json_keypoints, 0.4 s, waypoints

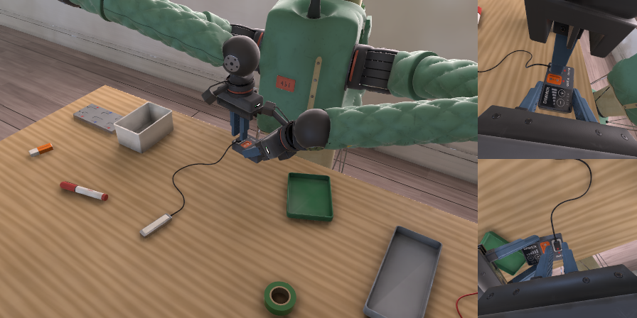R 507 -67 974, 0 0 -100, -37 -93 0, 18. L 515 -20 946, -29 -71 -64, -93 37 0, 55. Camera 1246 217 1541, -72 -28 -64, -37 93 1
{"right": {"points": [507.4, -67.4, 1093.9, 513.9, -49.6, 973.9, 499.8, -84.9, 973.9]}, "left": {"points": [549.2, 65.8, 1022.9, 480.3, -5.9, 946.1, 549.6, -33.4, 945.8]}}

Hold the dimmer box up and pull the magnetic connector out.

{"right": {"points": [507.2, -66.8, 1083.2, 513.7, -48.9, 963.2, 499.6, -84.2, 963.2]}, "left": {"points": [549.2, 65.9, 1023.0, 485.1, -7.7, 946.1, 545.1, -31.5, 946.0]}}
